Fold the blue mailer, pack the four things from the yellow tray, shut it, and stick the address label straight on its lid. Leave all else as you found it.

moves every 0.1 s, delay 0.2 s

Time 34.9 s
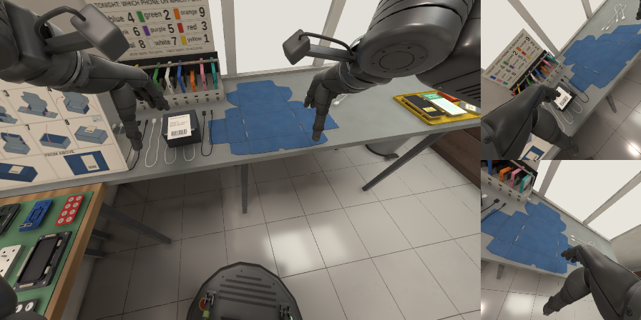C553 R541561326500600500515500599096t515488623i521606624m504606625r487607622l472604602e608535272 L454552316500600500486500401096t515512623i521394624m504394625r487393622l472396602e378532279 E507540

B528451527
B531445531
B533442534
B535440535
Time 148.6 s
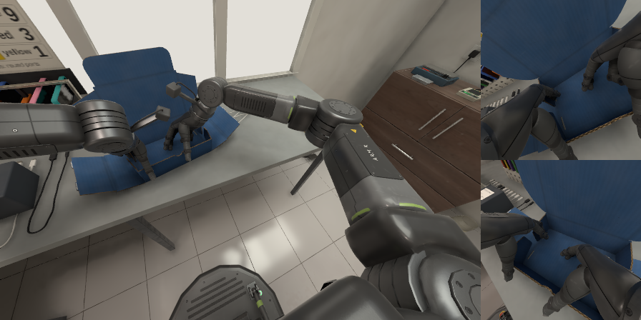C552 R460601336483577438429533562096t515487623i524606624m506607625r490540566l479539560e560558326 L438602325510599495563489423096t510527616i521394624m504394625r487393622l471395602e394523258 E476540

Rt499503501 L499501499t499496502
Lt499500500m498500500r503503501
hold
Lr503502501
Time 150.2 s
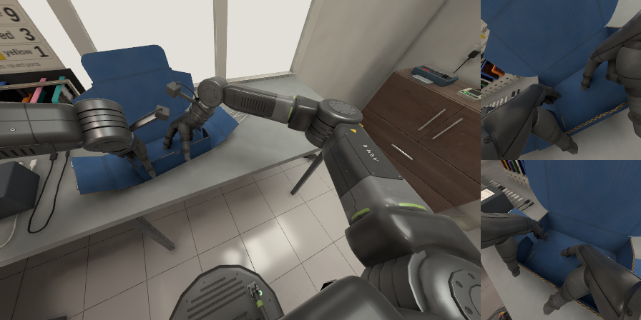C552 R459601336483577439429533562096t515489623i524606624m507614624r490540566l479539560e560558326 L438601325511599494563488423096t514511623i521398625m505396626r487399621l472400605e394523258 E476540

Rm493503500 Lt501496501i499500500
Rm493502500 Lt501493502i500501500m499501500
Rm493500500 Lt501492502
Rm493499501 Lt500495501
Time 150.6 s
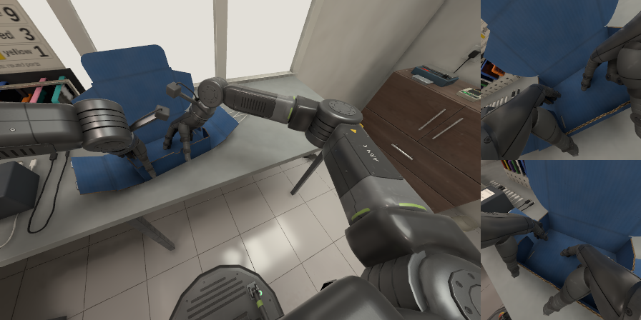C552 R459601336482577439428533562096t515488623i524606624m507614624r490540566l479539560e560558326 L438601325511599494563489423096t514512623i521396625m505395625r487399621l472400605e394523258 E476540

Rm493498501 Lt500497501i500499500m499500500
Rm493497502 L499502500499499499500t500499501r501500501l500499500
Rm493496502 L499502500498500498500t500501500i500498499m499499500r501498501l500497499
Rm493495502 L499503500497500497500t501500500i500498499m499498500l499496498
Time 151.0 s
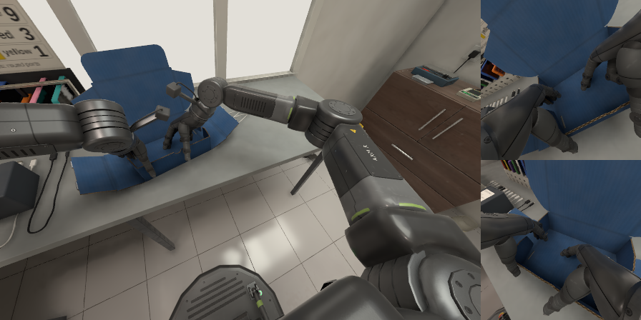C552 R459601336482577439428532562096t515488623i524606624m507613624r490540566l479539560e560558326 L439602325511599495563489423096t515510623i521397625m505396625r487399621l472400605e394523258 E476540

Rm493493502 L499504500496500496500t501499500r501497500l499496498
Rm493492502 L499504500496499496500r501495500
Rm493491503 L500504500496499496500m499499500r501495500l500499499
Rm493491503 L500503500496500496500t500497501
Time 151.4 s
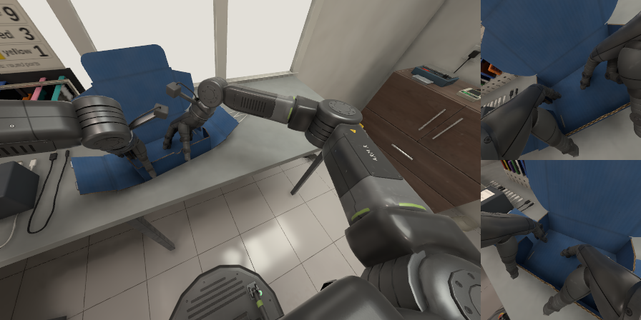C552 R459601336482577439428532562096t515488623i524606624m507612624r490540566l479539560e560558326 L439602325514599491563484424096t515514622i521399626m505394625r487396622l472396603e394524257 E476540

Rm493490503 L500503500496500496500r502498499
Rm493489503 Lm498500500
Rm493488503 Lt501496501
Rm493487503 L499501500499500499500r503501500
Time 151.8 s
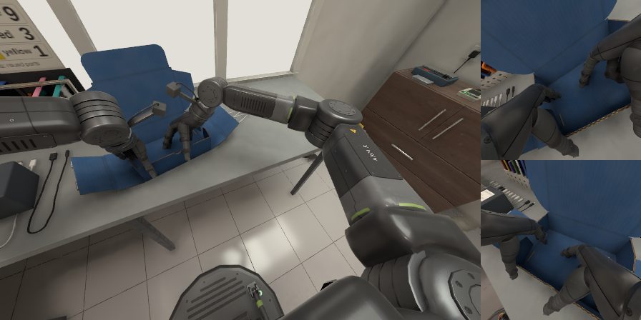C552 R459601336482577439428532562096t515488623i524606624m507611624r490540566l479539560e560558326 L439603325518597486562478425096t515514622i521399626m505393625r486391621l472399604e394525258 E476540

Lt501495501
Rm494488502 Lm499501500r503502501
Lr503502501
Lt500498500
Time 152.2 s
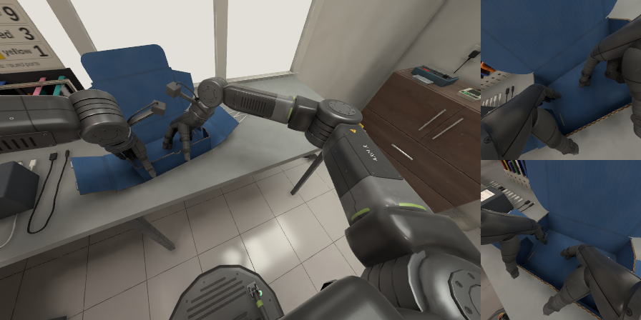C552 R459601336482577439428532562096t515488623i524606624m506607625r490540566l479539560e560558326 L439603325518597485562477425096t516511623i521399626m504393625r487391621l472399604e394526258 E476540

Lt500498500m498501500r503503501
hold
Rm496495501 Lt500498501r504503501
Rm496496501 Lt500498501
Rm496498501 Lm498499500r504503500
Rm497500501 Lr504504500
Rm497502501
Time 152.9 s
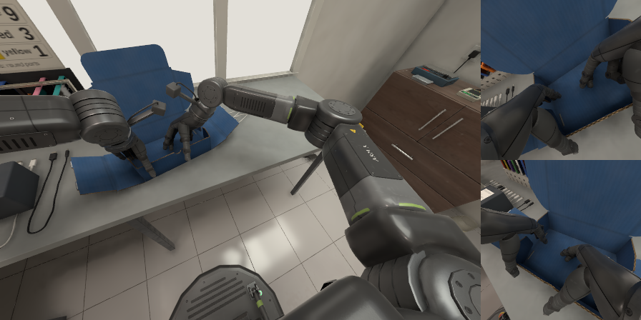C552 R460602336483577439428533562096t515488623i524606624m505600626r490540566l479539560e560558326 L439603325518597485562477425096t515510623i521399626m504394625r487392622l472399604e394526258 E476540

Rm497503501
Rm497505501 Lt500497500r504504501
Rm497506501
Rm497507501 Lt500498501
Rm498508500 Lt500498501
Rm498509500
Rm498510499 Lt501496501r504504502
Rm497511499 Lt501497501r504505502
Rm497512499 L501503499501500500500
Rm497513498 L502504497502500500500
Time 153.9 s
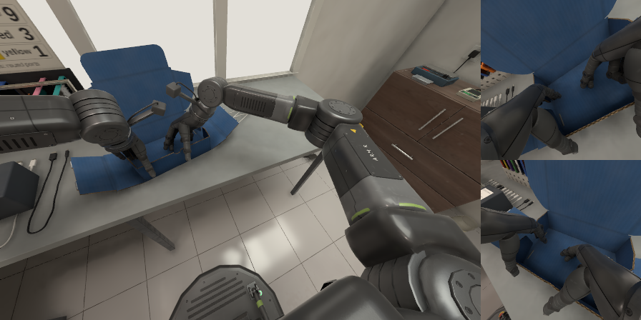C552 R460602336483577439429533562096t515488623i524606624m506601626r490540566l479539560e560558326 L438603325518597485562477425096t515510623i521398626m504393625r487392621l472398604e394526258 E476540

Rm497514498 L503505496503500501500
Rm497515498 L503506495503499501500
Rm497516498 L504506495503499501500m498501501r504506501e503498502
Rm497517497 L504505494503499501500
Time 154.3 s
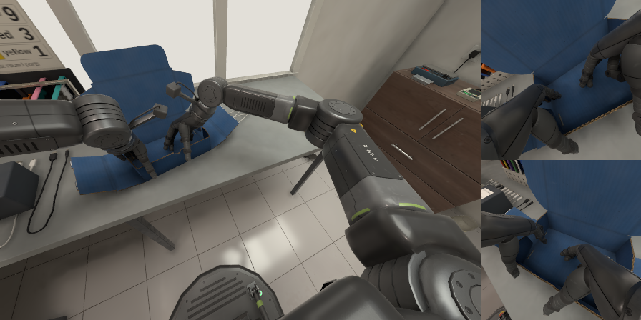C552 R460602336483577439429534562096t515488623i524606624m506601626r490540566l479539560e560558326 L439604324516598487562480424096t516510623i521398626m504393625r487392622l472398604e394526258 E476540

Rm497518497 L504504495t500498500
L503504496501500500500r504506501
Rm497519496 Lm497504501
Rm497520496 Lm497505501
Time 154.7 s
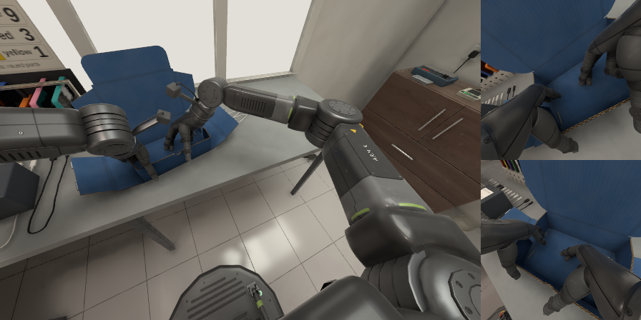C552 R460602336483577438429534562096t515488623i524606624m506602626r490540566l479539560e560558326 L440605323514599490563484424096t516509623i521398625m504391625r487393621l472398604e394525258 E476540

Rm497521496 Lt500498501m497506501
Rm497521495
Rm497522495 Lt501495503
Rm497521495 Lt506483502
Rm497520495 Lt506481502m497504501r505506502
Lt505483500
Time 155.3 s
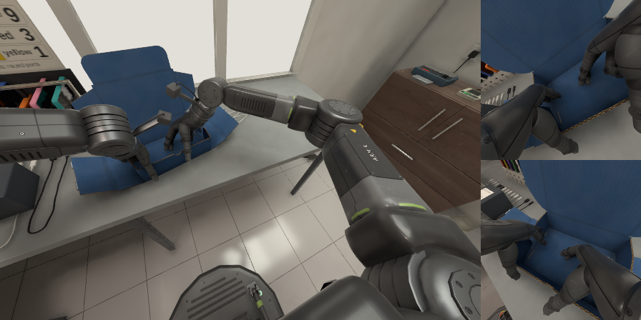C552 R460602336483577438429534562096t515488623i524606624m507605625r490540566l479539560e560558326 L440605323513599490563484424096t516510623i521398625m504392625r487393621l472398603e394525258 E476540

Rm495517496 Lt503485497m497503501
Lt502492497r504507501
Rm494513497
Rm494511498
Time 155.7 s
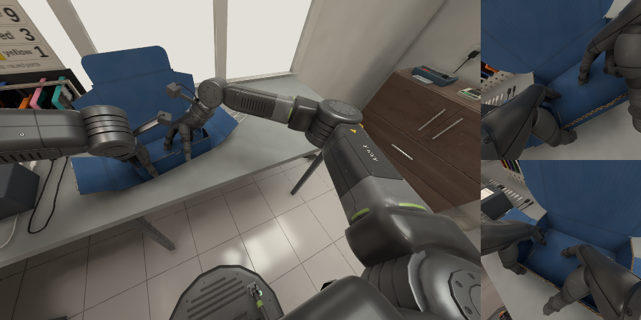C552 R460602336483577439429533562096t515488623i524606624m508611624r490540566l479539560e560558326 L440605323513599491563485424082t521492624i521398625m504392625r488393622l472398603e394525258 E476540

hold
Rm493509498
Rm493509498
Rm493508499
Rm492507499
Rm492506499
R502503497m492505499
R504492498498498497500m492505500
R507481500501495499500m493503500e503489501
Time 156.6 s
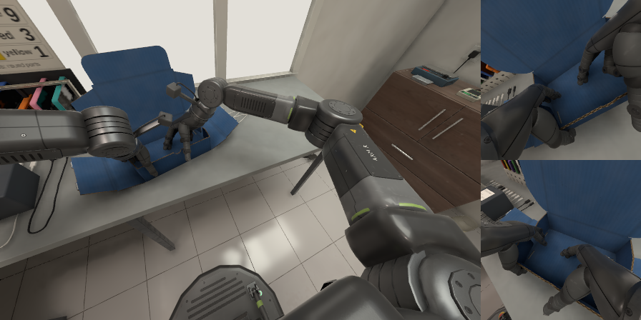C552 R460602336483577439428533562096t515488623i524606624m507611624r490540566l479539560e560558326 L440605323512599491563485423079t521489623i521398625m504393625r488394622l472397603e395525258 E476540

R513473504505492503500m495500500e510487500
R517469507508488508500m502495501
R520471509510486510500m505493501
R521474510512485511500m506494501
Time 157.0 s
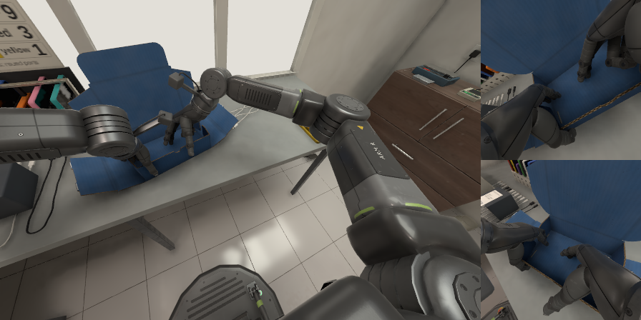C552 R463595336485579441424529558096t515488623i524606624m500614624r490540566l479539560e562555325 L440605323512599491563485424079t522489622i521398625m504393625r488395622l472397603e395524258 E476540

R522477511513485511500
R523480513513485510500
R524484515514485509500m500499500
R525488518515486508500
